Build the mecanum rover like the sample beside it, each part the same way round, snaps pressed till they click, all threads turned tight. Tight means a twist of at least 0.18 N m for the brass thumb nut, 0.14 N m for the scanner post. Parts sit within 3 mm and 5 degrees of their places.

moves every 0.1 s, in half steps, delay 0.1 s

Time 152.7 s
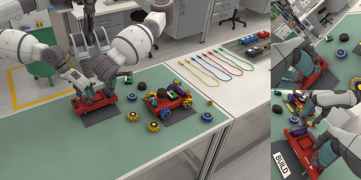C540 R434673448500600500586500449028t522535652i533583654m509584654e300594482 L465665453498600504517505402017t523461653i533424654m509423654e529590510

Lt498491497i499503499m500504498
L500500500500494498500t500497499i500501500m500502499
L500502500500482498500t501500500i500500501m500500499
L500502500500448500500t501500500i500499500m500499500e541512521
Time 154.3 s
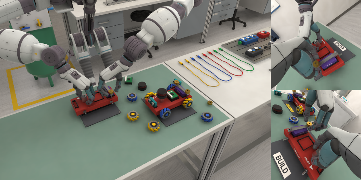C540 R434673448500600500586500449028t522535652i533583654m509584654e300594482 L465665453497600498587504548035t522470653i533415654m509414654e567572538

L500504500500458500500e482424491
L498500500500462500500e494456500
L498502500500464500500e510508508
L500502498500464500500e523548517
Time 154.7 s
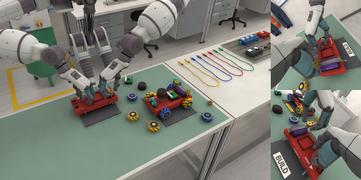C540 R434673448501600500586500449028t522535652i533584654m509584654e300594482 L465665454497600497570504572035t522470653i533415654m509414654e566563538

L502502498500462500500e525574519
L500502496500462500500
L498502496500450500500
L498502498498434500500
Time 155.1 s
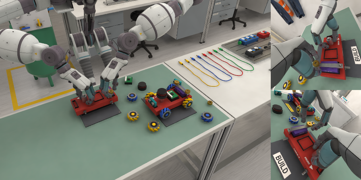C540 R434673448500600500586500448028t522535652i533583654m509584654e300594482 L465665453498600497544504590035t522470653i533415654m509414654e570577540

L498502498498420500500e481562479
L498502498500408498500
L496502496500398498500e434544436
L494504496502394498500
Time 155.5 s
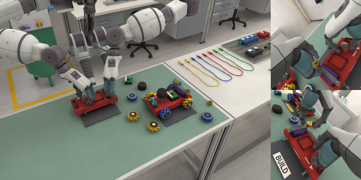C540 R434673448500600500586500448028t522535652i533583654m509584654e300594482 L465665453499600495479505598035t521471653i533415654m509414654e563589533

L494502496502400496500e412540427
L494502500502436496500
L492502498500476496500t511498501i500499501
Lt515499501
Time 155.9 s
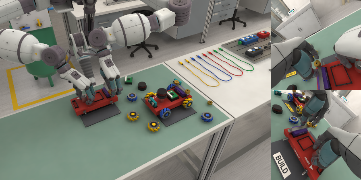C540 R434673448500600500586500449028t522535652i533583653m509584654e301594482 L466665454502600496437505577034t510470652i533415654m509414654e552595524

Lt517499501
Lt515497501i500502499m500501500
Lt511494501i500506499m500504500
Lt510491501i500509499m500508500
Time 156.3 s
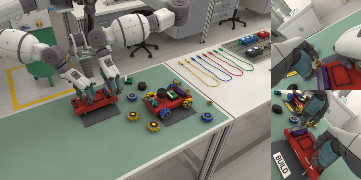C540 R434673448500600500586500448028t521535652i533583653m509584654e300594482 L466665454503600496437505577032t511469652i533416654m509415654e551595524

Lt510489501i500510500m500510500
Lt510494501i500503501m500504501
L498504496502500500500t503501500i500498500m500504500
L500504498502508500500t503496499i500500499m500501499
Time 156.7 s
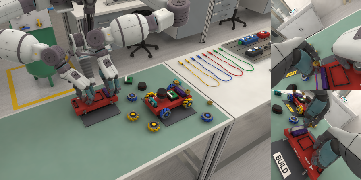C540 R434673448501600500586500448028t522535652i533584654m509584654e300594482 L465665453503600496437505577020t519463654i533422655m509423655e551595523

L500504498500544500500t502490497i500504498m500504498e539478527
L502504498500584500500t501488497i500505499e570462554
L504504500500604502500t500491498e584458573
L504504498500608502500t499490497m500504498
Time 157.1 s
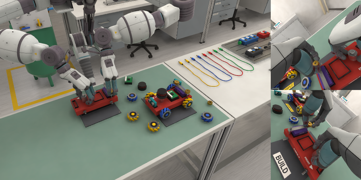C540 R434673448501600500586500448028t522535652i533584654m509584654e300594482 L465665454502600495483505598017t522461653i534424654m509423654e562588532

L504504498500598502500t499489497i499503499m500505498e556456558
L502504498500586502500t499488497i499504499m500506498
L502502498502576504500t499486496i499505499
L502502496502560504500e502442504
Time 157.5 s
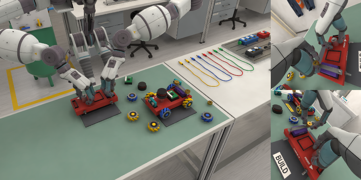C540 R434673448500600500586500448028t522535652i533583654m509584654e300594482 L465665454499600496546504589016t521460653i534424654m509423654e570578540

L500504496500546504500t499487496m500507497e492440494
L500504496502540502500e479432483
L502504496502538500500
L502504496502538500500e484468487
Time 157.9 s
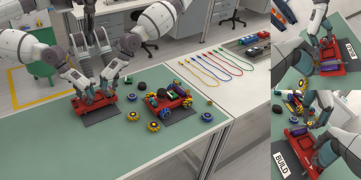C540 R434673448501600500586500448028t522535652i533583654m509584654e300594482 L465665454498600496572504570016t521460653i534424654m509423654e567565538

L502504496502540502500e496508494
L500502494500542502500
L500502494500544500500
L500504496502544500500
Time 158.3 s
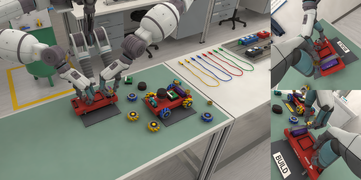C540 R434673448500600500586500448028t522535652i533583654m509584654e300594482 L465665454496600497589504545016t521461653i534425654m509423654e568573538

L500502496502546502500t498487496e496568494
L500502496502556502500
L498502496502574500500e463562465
L498502496500586500500
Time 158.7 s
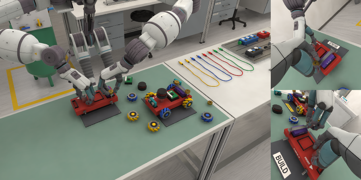C540 R434673448500600500586500448028t522535652i533583654m509584654e300594482 L465665454495600499600505504016t520460653i534425654m509422654e564587534

L498502496500598500500e424534432
L498502496502606498500
L496502494502610498500e393502419
L496502496502612498500
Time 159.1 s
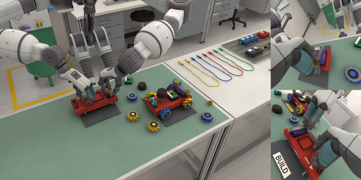C540 R434673448500600500586500448028t522535652i533583654m509584654e300594482 L466665453495600502575505434016t520460653i534425654m509422654e547592520

L496502498502612496500e392484433
L494500498502600496500
L496500498502560496500
L498500500502522498500
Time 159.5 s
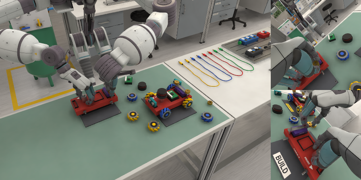C540 R434673448501600500586500449028t522535652i533583654m509584654e300594482 L465665453498600504519504402016t520461653i534425654m509423654e530590510

L498500500
hold
L498500500500500498500t499490498i499503499m500505499
L498500500500494498500t500497500i500501500m500501500e502492500
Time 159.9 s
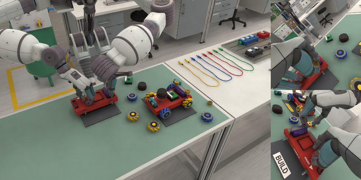C540 R434673448500600500586500449028t522535652i533583654m509584654e300594482 L465665453499600504517504402017t520461653i534425654m509423654e529590510

L498502500500480500500t500501500i500499500m500499500e514496506
L500502500500444500500
L500502500500410500500t500500499i500499499m500499499e577516542
L504502500502394502500t500500499i500499500m500498500e596512559
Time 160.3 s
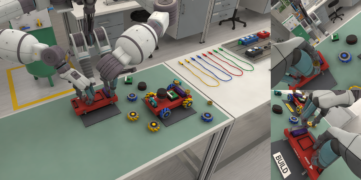C540 R434673448501600500586500449028t522535652i533583654m509584654e300594482 L465665453499600503553503415020t519464653i534424654m509422654e538591514

L504500500500392504500t501502500i500496500m500496500
L502500500500392504500t501507500i500491500m500493500e606498579
L500502502500394504500t501506500i500492500
L500500500500400502500t501504500e582470571
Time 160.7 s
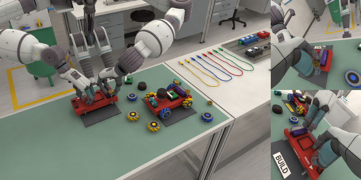C540 R434673448500600500586500448028t522535652i533583654m509584654e300594482 L465665453497600501598503478032t520469653i534416654m509416654e558590529

L500500500498408504500i500498501m500499501e564450558
L500500500498424504500
L500500500498444502500
L500502498498454502500e508436510
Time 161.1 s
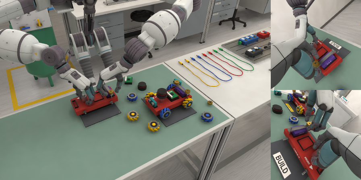C540 R434673448500600500586500448028t522535652i533583654m509584654e300594482 L465665454497600499594504534035t521470653i534414655m509414655e567578537

L500502498500458502500
L500502498500458500500
L500502498500460500500
L498500500500464500500e482442493
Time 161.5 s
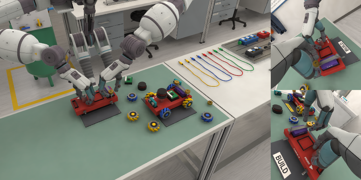C540 R434673448500600500586500448028t522535652i533583654m509584654e300594482 L465665453497600497579504561035t521470653i534414655m509414655e564561536

L498502500500466500500e506498506
L498502500500466500500e520542513
L502504498500464500500e529570519
L502500494498464500500e523574517
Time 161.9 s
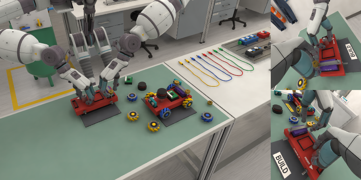C540 R434673448500600500586500449028t522535652i533583654m509584654e300594482 L465665454497600497560504580035t521470653i534414655m509414655e567566539

L500504498500458500500
L498500496500442500500
L496504498500426500500e487566484
L498502496500414498500e469552465
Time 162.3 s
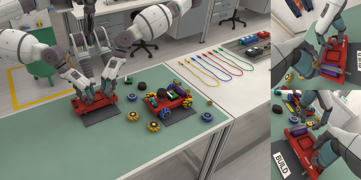C540 R434673448500600500586500448028t522535652i533583654m509584654e300594482 L465665454498600496523504597035t521470653i534414655m509414655e569581539

L498502496500402498500e446544444
L496504498500394498500
L496504498500392496500e410544423
L496502498502420494500
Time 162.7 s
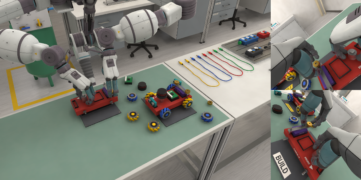C540 R434673448500600500586500448028t522535652i533583654m509584654e300594482 L465665453500600495449504586035t521470653i534414655m509414655e556591527

L496502498502462494500t501500501
hold
hold
hold
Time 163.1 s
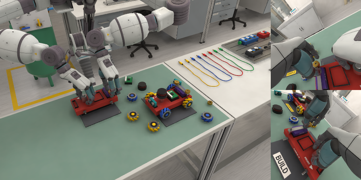C540 R434673448500600500586500449028t522535652i533583654m509584654e300594482 L465665453503600496436505576035t522470654i534414655m509414655e550593523

hold
Lt500497500i500503500m500503500
L500504498t500493500i500506500m500506500
L500504498500502500500t500490500i500509500m500509500
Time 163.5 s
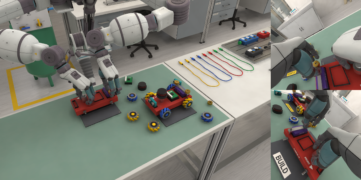C540 R434673448500600500586500448028t522535652i533583654m509584654e300594482 L465665454503600496436505577030t522468654i534417655m509417655e550593523

Lt500494500i500506500m500506500
Lt500494500i500506500m500506500
L502504498500508500500t500496499i500502499m500502499
L502504498500544500500t501490497i499504499m500504498e539478529
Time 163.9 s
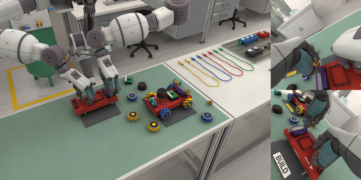C540 R434673448500600500586500449028t522535652i533583654m509584654e300594482 L465665454503600496438505579019t522462654i534423655m509423655e551592523

L502506498500584500500t501485495i499506498m499506497e570462554
L504504498500604502500t500485495i499506498m499507497e582458571
L504504498500608502500
L502504496500600502500t499487496m500507497e556458558
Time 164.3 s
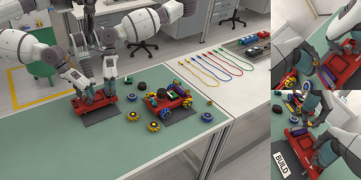C540 R434673448500600500586500448028t522535652i533583654m509584654e300594482 L465665454501600496502504600016t523460653i534424654m508423654e565584535

L502504498500588502500e535446537
L500504496500576504500
L500502496500558504500e500444504
L500502496500544504500e488440494
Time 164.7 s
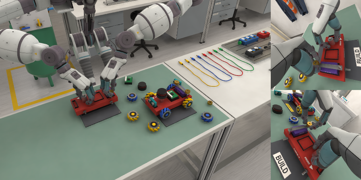C540 R434673448500600500586500448028t522535652i533583654m509584654e300594482 L465665454499600496555504584016t522460653i534424654m508423654e569572540

L500504498502538502500e478432485
L500502498502536502500e473438481
L500504496500536500500
L500504496500536500500e508534502
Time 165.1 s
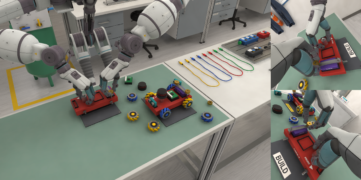C540 R434673448500600500586500449028t522535652i533583654m509584654e300594482 L465665454497600496576505565016t522460653i534424654m508423654e565560537

L500502496502540500500
L500502496502544502500
L500504496502548502500
L498502498500548500500
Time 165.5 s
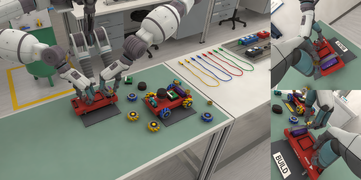C540 R434673448500600500586500448028t522535652i533583654m509584654e300594482 L465665454496600498592505538016t522460653i534424654m508423654e568578538

L498502498500556500500
L498502496502572500500e465562467
L498502496502586500500
L498502496502598500500e426534436
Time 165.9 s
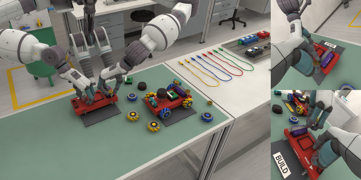C540 R434673448500600500586500448028t522535652i533583653m509583654e300594482 L465665453495600499599505489016t522461653i534425654m508423654e562591532

L498502496502606498500
L496502496502610498500t499486496e395502419
L496502498500610496500
L496502498500610496500e396484433
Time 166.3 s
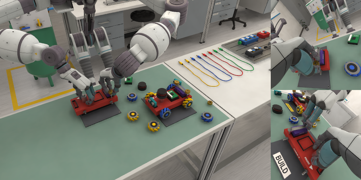C540 R434673448500600500586500449028t522534652i533583653m509583654e300594482 L465665453495600502561505421016t522461653i534425654m508424654e542593517

L496500498502602496500
L498500498502566494500
hold
hold
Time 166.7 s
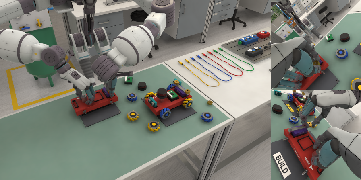C540 R434673448500600500586500449028t522535652i533583654m509584654e300594482 L465665453498600504517505402016t522461653i534425654m508424654e530591510

L500500500500500498500
Lt499489497i499503499m500504498
L500502500500494498500t499496499i500501500m500501500e502494500
L500502500500482498500t500501500i500499500m500499500
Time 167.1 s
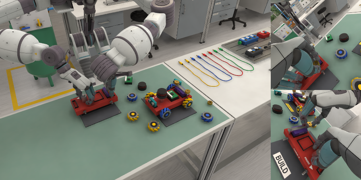C540 R434673448500600500586500449028t522535652i533583653m509583654e300594482 L465665453498600504518504402017t522462653i534425654m508424654e530590510

L500502500500448498500
L502502500502412500500i500499500m500499500e575516542
L506502500502394500500t500499500i500499500m500498500
L506502500500392500500t501501500i500497500m500497500e604508571
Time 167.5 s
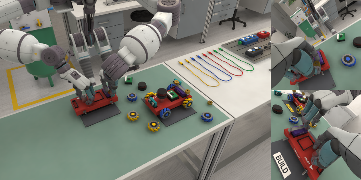C540 R434673448500600500586500449028t522535652i533583654m509584654e300594482 L465665453498600503567504426021t521464654i534423654m509422654e543593517

L504502502500392502500t501506499i500493500m500493500e606500579
L504500500500392502500t500507499i500492500m500493500
L502502500500398502500t500505499e586476575
L502500500498408504500t499502500
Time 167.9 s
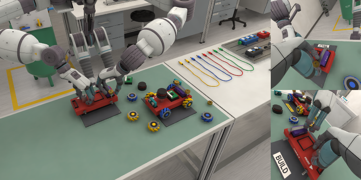C540 R434673448500600500586500449028t522535652i533583654m509584654e300594482 L465666454497600501600503494035t522470653i534415654m509415654e562590532

L502500500498422504500e549444546
L500500500498440502500
L500500498498452500500t500499500
L500502498498456500500
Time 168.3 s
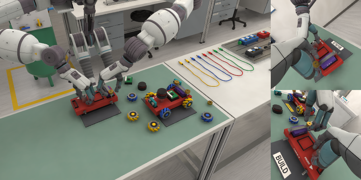C540 R434673448500600500586500448028t522535652i533583654m509584654e300594482 L465665454497600498591504541035t521471653i534415654m509414654e568577538

L502502498500456502500e490416498
L502502498500458502500e480420491
L500500498500462500500e490456498
L498502500500464500500e510510508
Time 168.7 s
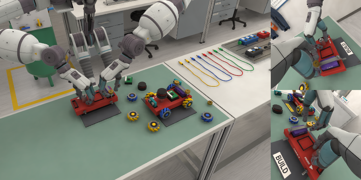C540 R434673448500600500586500449028t522535652i533583654m509584654e301594482 L465665454497600497574505567035t521470653i534415654m509414654e566562537

L500504500500464500500e522554515
L500502496500462500500e525578519
L500500494498462500500
L500502498500450498500
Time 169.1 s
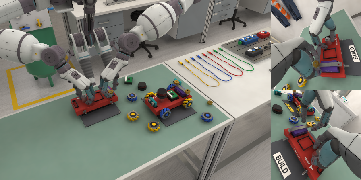C540 R434673448500600500586500449028t522535652i533583654m509584654e300594482 L465665454497600496553505585035t521470653i534415654m509414654e570575541

L498502498500434498500
L496502498500422500500e479560477
L498502496500408500500
L498502496500398498500e434546436
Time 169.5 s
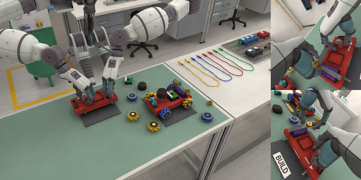C540 R434673448500600500586500448028t522535652i533583654m509584654e300594482 L465665454498600496499504600035t521470653i534415654m509414654e566588537

L496504498500392496500e416540423
L494502498500398496500
L492502498502436496500e436526450
Lt511499501
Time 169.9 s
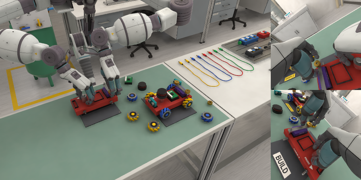C540 R434673448500600500586500449028t522534652i533583653m509583654e300594482 L466665454502600496437504578034t510469652i534415654m509414654e552596525

Lt515500502
Lt509500501
Lt500500501
Lt498501500
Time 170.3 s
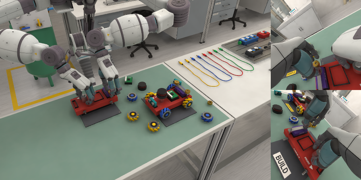C540 R434673448500600500586500449028t522535652i533583654m509584654e300594482 L464665454503600496436505577034t524469653i534415654m509414654e550596523

L502504498t497501500
hold
L502504498t498501500
Lt498501500
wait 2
Lt500496500i500502500m501503500
Lt500493500i500506500m501506500
Lt500490500i500509500m500509500
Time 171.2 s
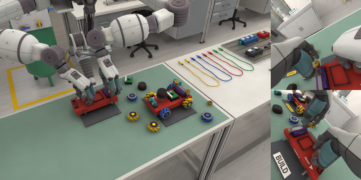C540 R434673448500600500586500449028t522535652i533583654m509584654e300594482 L465665454502600496436504577033t521469653i534415654m509416654e551596523

Lt500496500i500504501m500503501
Lt500495499i499501500m500502500
L502504498500508500500t501490498i499503499m500503499
L502506498500546500500t501485496i499506498m499507497e539480529
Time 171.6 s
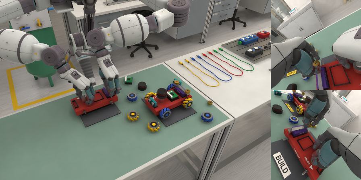C540 R434673448500600500586500448028t522535652i533583654m509584654e300594482 L465665454502600497437504578021t521462653i534421655m509421655e551595524

L504504496498584500500
L504504498498604500500t500486496i499507498m500507497e582458571
L504504498500608502500m500506498
L502506496500598502500e558454558
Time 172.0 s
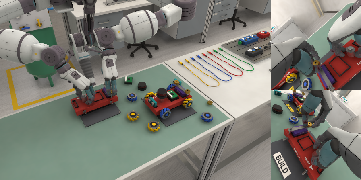C540 R434673448500600500586500448028t522535652i533583654m509584654e300594482 L465665454501600496493505600016t523459653i534422654m509423654e566587536

L502506498500586504500t498488496
L502504498500576504500e515442518
L500504496500560504500
L500504498500546502500e492442494
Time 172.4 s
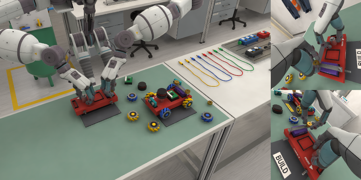C540 R434673448500600500586500448028t522535652i533583654m509584654e300594482 L465665454499600496551504586016t522459652i534422654m508423654e570575541

L500504498500540502500e484434488
L500504498502538502500
L500504496502538500500e482468485
L500504496502540500500e494508492
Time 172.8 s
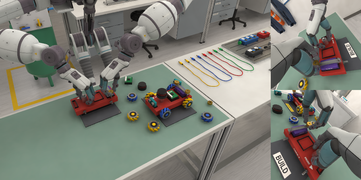C540 R434673448500600500586500449028t522535652i533583654m509584654e300594482 L465665454497600496574505567016t521459652i534423654m508423654e567564538

L500504496502542500500
L500504498502544500500
L500504498500544500500e504576500
L500504498500546502500
